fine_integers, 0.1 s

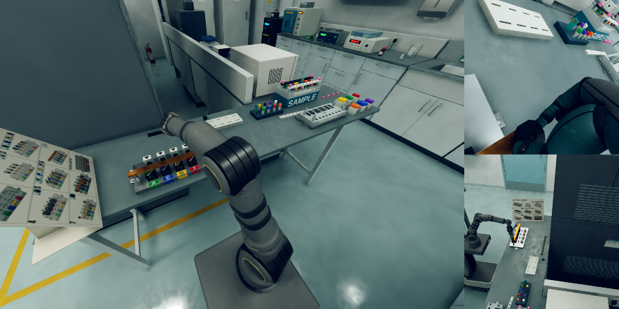R 529 16 103, 1 1 -100, 39 -92 -1, 12, tips 18 21 104, 13 55 105, 5 38 53. Base. Camera 11 122 584, 62 -31 -72, -45 -89 0
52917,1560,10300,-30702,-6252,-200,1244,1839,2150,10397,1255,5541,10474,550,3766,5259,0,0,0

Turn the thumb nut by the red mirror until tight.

53088,1746,10382,-31397,1372,-340,1084,1778,2084,10401,1360,5692,10477,549,3715,5310,15,2,1
